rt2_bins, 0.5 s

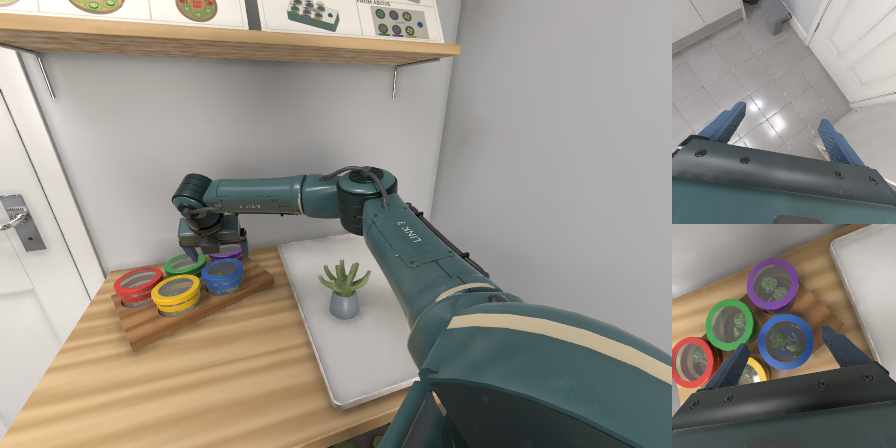R 653 -376 958, 41 -33 -85, -64 -76 -1, 101. L 564 550 997, 53 9 -85, 16 -99 0, 101. Base. Head -53 24. Camera 85 -74 1293, 55 -73 -41, -80 -60 0

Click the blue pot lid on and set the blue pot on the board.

0 103 134 174 128 127 128 0 128 128 128 128 128 128 20 128 128 128 128 128
